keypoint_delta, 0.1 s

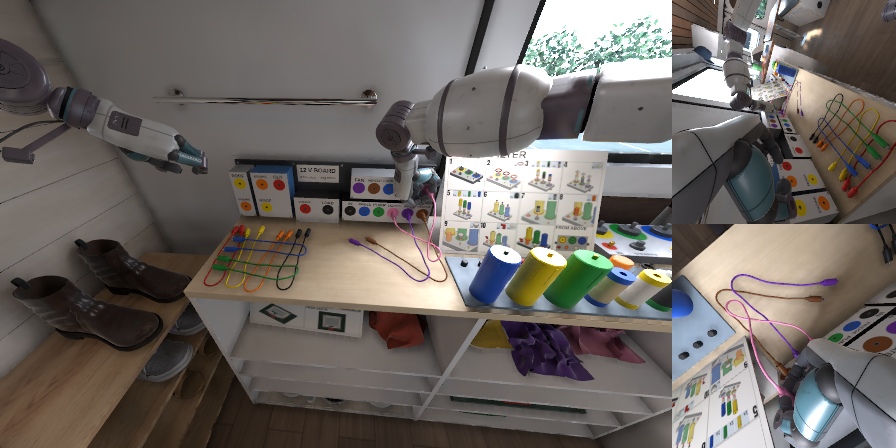R 286 317 603, 86 42 30, -45 89 4, 0, tips 25 45 133, 27 73 136, 9 56 78. L -337 199 493, 6 76 65, -100 0 8, 14, tips 24 -34 133, 26 -83 135, 9 -54 93. Base. Head 0 35. Camera 454, 0 58 81, 100 0 0

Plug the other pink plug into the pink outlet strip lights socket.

R499499502501500500501500500t500507496i501492496m500500500 L500501501495499500504499499t500500500i500500500m500500500 B500500500
